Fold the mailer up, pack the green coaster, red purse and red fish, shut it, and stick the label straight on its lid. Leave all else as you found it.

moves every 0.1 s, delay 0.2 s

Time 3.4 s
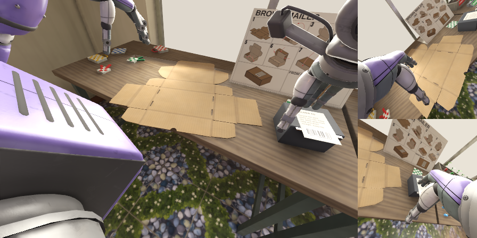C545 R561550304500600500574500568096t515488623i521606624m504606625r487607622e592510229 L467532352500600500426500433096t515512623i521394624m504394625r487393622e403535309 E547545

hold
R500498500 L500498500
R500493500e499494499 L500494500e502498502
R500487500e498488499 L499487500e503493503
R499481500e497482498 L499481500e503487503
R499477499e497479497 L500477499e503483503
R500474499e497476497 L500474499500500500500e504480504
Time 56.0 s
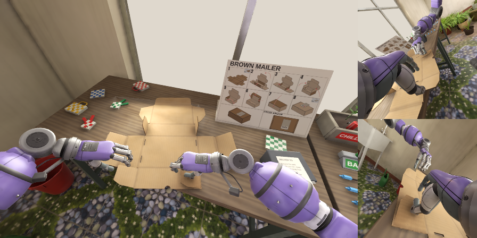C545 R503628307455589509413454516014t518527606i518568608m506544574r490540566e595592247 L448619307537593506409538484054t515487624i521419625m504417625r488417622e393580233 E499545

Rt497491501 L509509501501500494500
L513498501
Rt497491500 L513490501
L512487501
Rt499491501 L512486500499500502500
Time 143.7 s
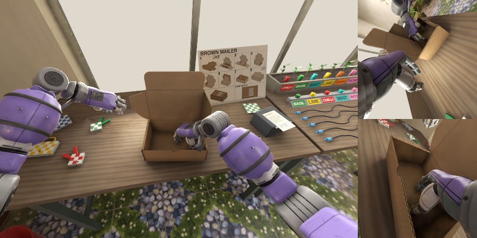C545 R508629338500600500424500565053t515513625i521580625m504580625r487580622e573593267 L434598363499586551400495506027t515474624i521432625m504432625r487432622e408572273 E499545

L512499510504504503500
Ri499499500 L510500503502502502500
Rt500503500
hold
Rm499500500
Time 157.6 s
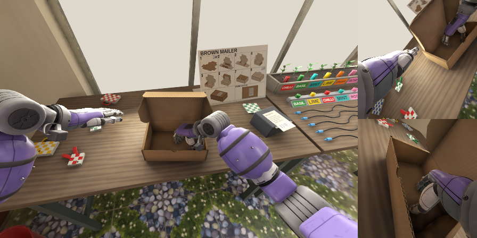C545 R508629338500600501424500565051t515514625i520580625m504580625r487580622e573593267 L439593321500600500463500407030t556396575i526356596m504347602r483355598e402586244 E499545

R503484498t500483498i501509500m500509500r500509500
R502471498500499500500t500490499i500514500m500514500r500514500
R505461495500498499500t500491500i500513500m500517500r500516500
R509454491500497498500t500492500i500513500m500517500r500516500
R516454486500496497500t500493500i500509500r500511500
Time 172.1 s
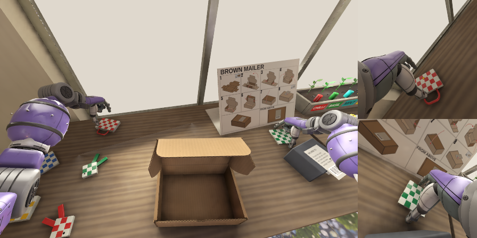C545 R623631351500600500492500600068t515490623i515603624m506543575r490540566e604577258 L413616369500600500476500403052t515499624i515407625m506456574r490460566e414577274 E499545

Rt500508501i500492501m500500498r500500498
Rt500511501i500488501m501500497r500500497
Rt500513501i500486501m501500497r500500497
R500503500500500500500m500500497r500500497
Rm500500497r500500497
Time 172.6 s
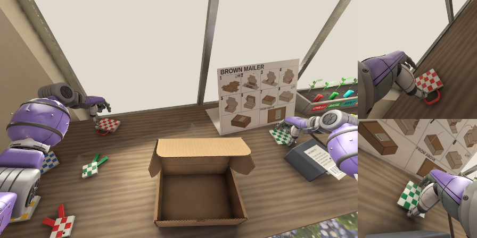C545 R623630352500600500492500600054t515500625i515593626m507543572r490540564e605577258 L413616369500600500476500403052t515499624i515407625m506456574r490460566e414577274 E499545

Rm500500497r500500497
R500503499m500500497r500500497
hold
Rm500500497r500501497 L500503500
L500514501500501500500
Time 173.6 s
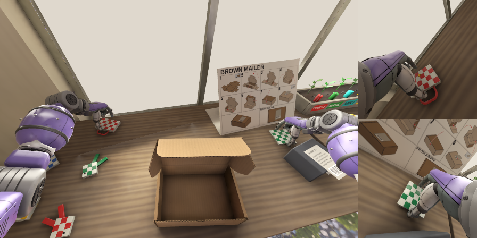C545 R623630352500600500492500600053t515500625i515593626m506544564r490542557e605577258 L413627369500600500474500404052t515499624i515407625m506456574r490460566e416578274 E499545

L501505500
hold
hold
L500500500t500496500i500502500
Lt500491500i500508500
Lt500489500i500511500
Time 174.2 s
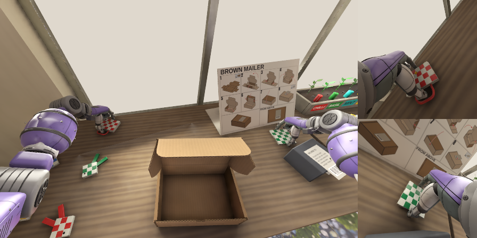C545 R623630352500600500492500600054t515500625i515593626m506545563r490542556e605577258 L413630369500600500474500403051t515498624i515408625m506456574r490460566e417578274 E499545

Lt500495500i500504500m500500499r500500499
Lt501491500i501507500m500500497r500500497
Lt501487500i501512500
Lm500500497r500500497
Lt500487499i500514499m500500497r500500497
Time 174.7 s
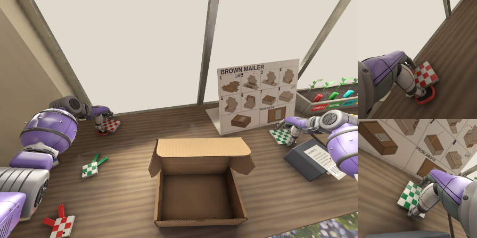C545 R623630352500600500492500600054t515500625i515593626m506545563r490542556e605577258 L413630369500600500474500403040t515491624i515414626m506456572r490460564e417578274 E499545

Li501514499m500500497
Lm500500497r500500497
Lm500500497
R501502499 L500499501t501486499i501513499m500500497r500499497
R500497499 L500494500
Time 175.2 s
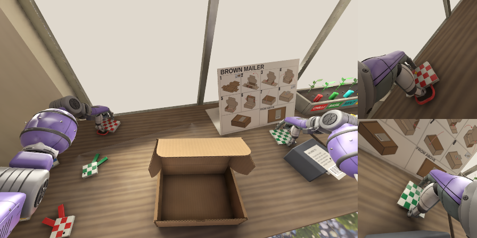C545 R623630352500600500492500600054t515500625i515593626m506545563r490542556e605577258 L413630369500600500474500403040t515491624i515415625m506456567r490460559e417578274 E499545

R500490500 L501487500m500500497r500499498
R499480500 L500476500
R495473499500499500500 L501468498500501500500
R483470497500497500500 L505469493500503500500m500499499r500499499
R471473495500494500500 L510479488499505500500
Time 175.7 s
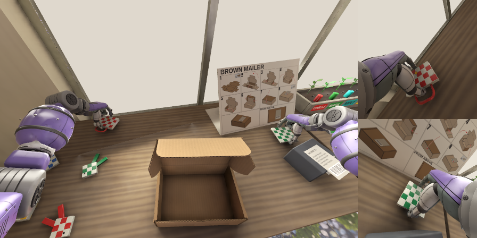C545 R622623351500600500492500600054t515500625i515593626m506545563r490542556e607575256 L413621369500600500473500404040t515491624i515415625m506456563r490458557e415577274 E499545

R461483493500492501500 L508489490499504500500
R455493493500491501500 L503496496500502500500
R452498493500490501500
R452499493500490500500
R453499492499491500500
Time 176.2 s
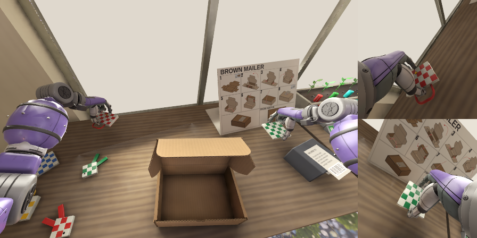C545 R602615348500600501478499597054t515500625i515593626m506545563r490542556e608577252 L416615366500600500468500405041t515491624i515415625m506455563r490457556e412578271 E499545

R453499492499491501500
R453499493500490501500
R453500493500490500500
R457499493500492500500
R462499494500493501500
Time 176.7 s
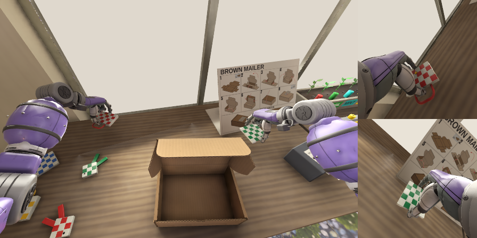C545 R576614344500600500461500592054t515500625i515593626m506545563r490542556e604581252 L416615366500600500468500405041t515491624i515415625m506455563r490457556e412578271 E499545

R470499495500494501500
R479499497500495500500
R489500498
hold
hold
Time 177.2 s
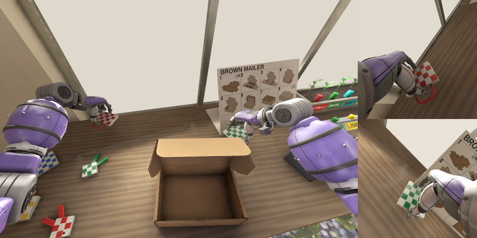C545 R562614342500600500452500588054t515500625i515593626m506545563r490542556e600584254 L416615366500600500468500405041t515491624i515415625m506455563r490457556e413578271 E499545

R500500500
B499500500
B493498500
B482494501
B468489502
B456486503
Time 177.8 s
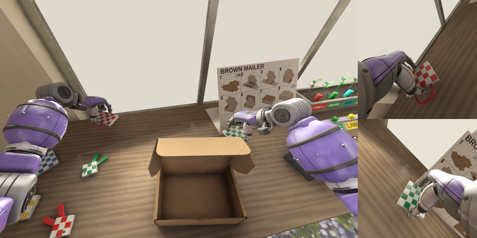C545 R562614341500600500452500588054t515500625i515593626m506545563r490542556e601583253 L416615365500600500468500405041t515491624i515415625m506455563r490457556e413578270 E499545

B448483504
B442481504
B440480504
B441481504
B445482504
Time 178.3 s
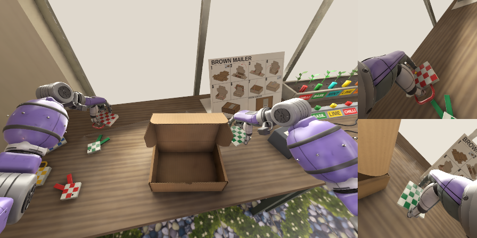C545 R562614342500600500452500588054t515500625i515593626m506545563r490542556e600584254 L416615366500600500468500405041t515491624i515415625m506455563r490457556e412578271 E499545

B453485503
B463488502
B475492502
B488496501
hold
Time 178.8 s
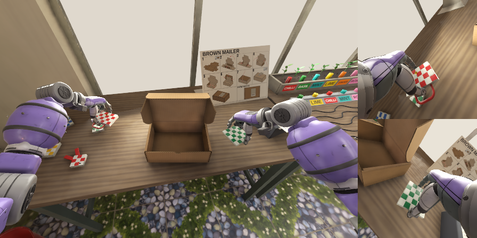C545 R562614342500600501452500588054t515500625i515593626m506545563r490542556e600584255 L416614366500600500468500405041t515491624i515415625m506455563r490457556e412578272 E499545

hold
hold
hold
hold
hold
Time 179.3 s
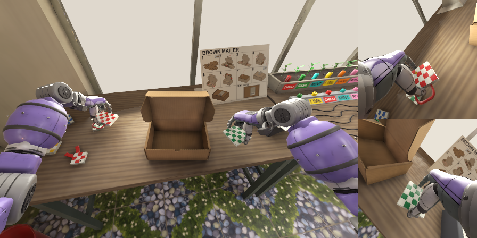C545 R562614342500600500452500588054t515500625i515593626m506545563r490542556e600584254 L416615366500600500468500405041t515491624i515415625m506455563r490457556e412578271 E499545

hold
R491493493500497501500
R481486484500495503500
R473482475500492504500 Lt502486499i500513500r500499500
R468480468501489503500t499512501i501488501r500501500
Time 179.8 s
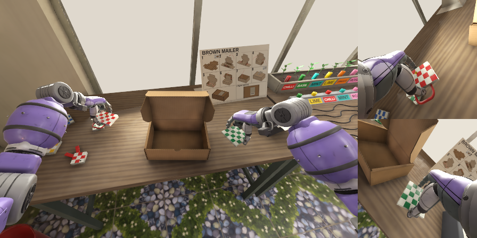C545 R558611339498600500449499586054t515500625i515593626m506545563r490542556e601584253 L416615366500600500468500405041t515491624i515415625m506455563r490457556e412578271 E499545

R464479466501486502500
R461481468500485501500
R456484483499487500500
R450488500499490499500
R449497516499492498500
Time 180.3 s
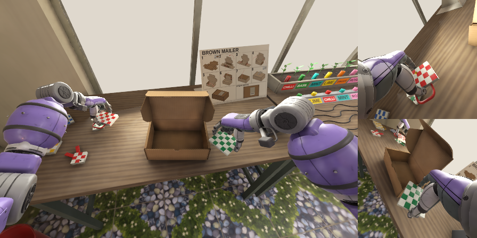C545 R538601324496600501431497572054t513500625i515593626m506545563r490543556e600584254 L416615366500600500468500405040t516490624i514415626m506455563r490457556e412578272 E499545

R454506525500494498500
R461512529t502512501
R469513528500498499500
R476513523500499499500 Lt499487499
R484510517501500499500
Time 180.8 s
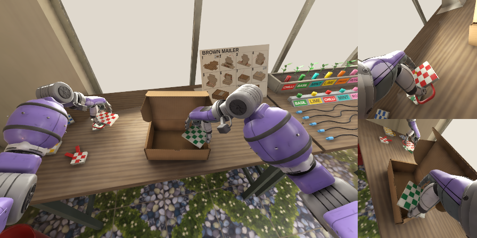C545 R515604336499600499424500565054t514500625i515593626m506545563r490543556e581586272 L416615366500600500468500405040t516490624i514415626m506455563r490457556e412578271 E499545

R492506509
hold
hold
hold
R499512500500499500500
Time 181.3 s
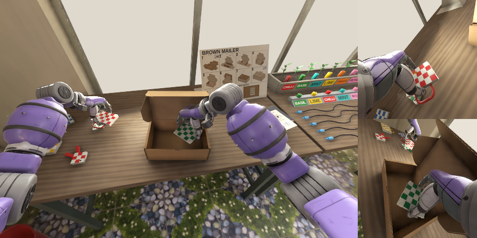C545 R511607340500600500424500565054t515500625i515593626m506545563r490543556e576586275 L416615366500600500468500405040t515490624i514414626m506455563r490457556e412578271 E499545

R497525499
R498536499500499500500
R500541499
R500536500
R500526500
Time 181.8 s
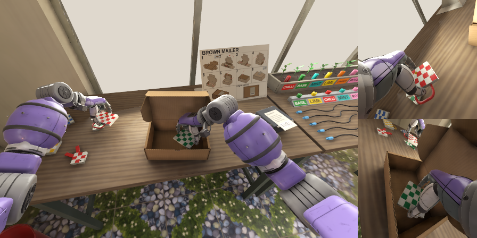C545 R511621340500600499423501564054t515500625i515593626m506545563r490543556e576590270 L416615366500600500468500405040t515490624i514414626m506455563r490457556e412578271 E499545

R500518500
R500512500t500509501i500491501
R500506500t500503500i500497500
Rt500499500i500501500
Rt500499500i500502500
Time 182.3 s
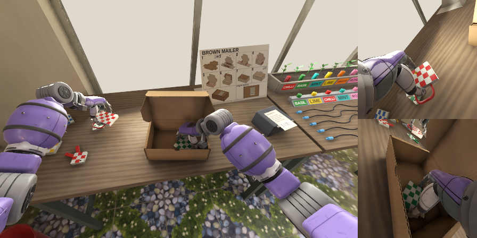C545 R510629340500600500423500564054t515500625i515593626m506545563r490543556e575592268 L416615366500600500468500405040t515490624i514414626m506455563r490457556e412578271 E499545

Rt500498500i500502500
R501502499t500497500i500502500
Rt500497500i500503500
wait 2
Rt500497499
hold
Rt501497499
hold
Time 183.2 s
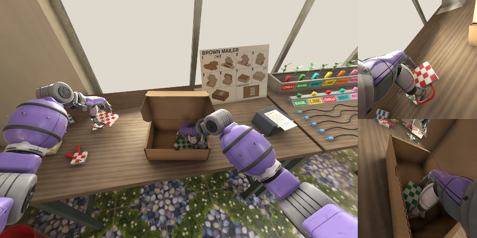C545 R510630340500600500423500564059t514497625i515597626m506545563r490543556e575592268 L416615366500600500468500405040t515490624i514414626m506455563r490457556e413578271 E499545

Ri501500500
hold
R500500500
R500495499t500501500
R500489499
R501480499t500501501i500501500m500499502r500499502
R501473498t500499501i499502500m500499506r500499505
